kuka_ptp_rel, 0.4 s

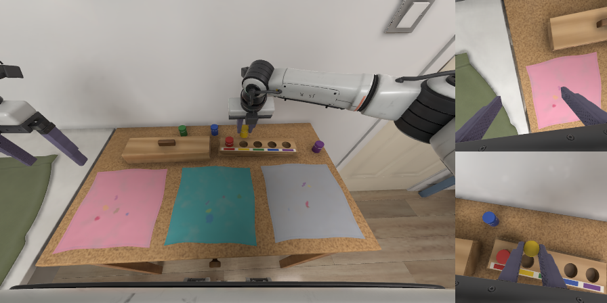R joints 89 19 -95 82 -109 74 -117, 603 -65 881, 38 2 -93, 5 -100 0, 31. L joints -26 109 24 101 106 -83 18, 404 459 954, 0 0 -100, 0 -100 0, 128. Torso joints 330. Base. Head 0 50. Camera 147 0 1295, 64 0 -77, 0 -100 0

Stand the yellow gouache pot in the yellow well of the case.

R: PTP_REL {A1 -0.27, A2 1.86, A3 -0.74, A4 6.67, A5 -1.73, A6 0.85, A7 5.03}
R: GRIP(28.3)
